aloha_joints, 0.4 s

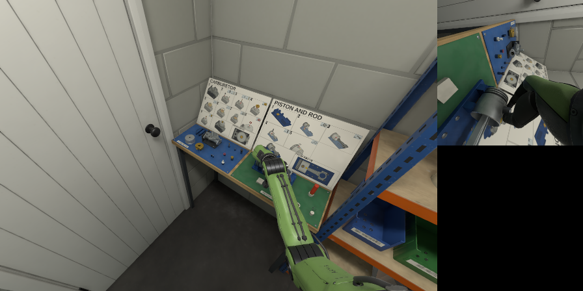R joints 19 14 84 -42 -52, 658 -322 93, 47 -66 -59, 81 58 0, 4, tips 16 33 124, 16 60 126, 7 45 62, -10 43 56. Torso joints 827. Base. Camera 132 -12 703, 71 -11 -69, -15 -99 0
[0.328, 0.236, 1.473, -0.739, -0.902, 0.04, 0.016, 0.033, 0.124, 0.016, 0.060, 0.126, 0.007, 0.045, 0.062, -0.010, 0.043, 0.056, 0.827, 0.000, 0.000, 0.000]

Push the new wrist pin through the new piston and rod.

[0.328, 0.237, 1.473, -0.739, -0.901, 0.12, 0.015, 0.029, 0.124, 0.015, 0.065, 0.126, 0.007, 0.045, 0.063, -0.010, 0.042, 0.057, 0.827, 0.000, 0.000, 0.000]
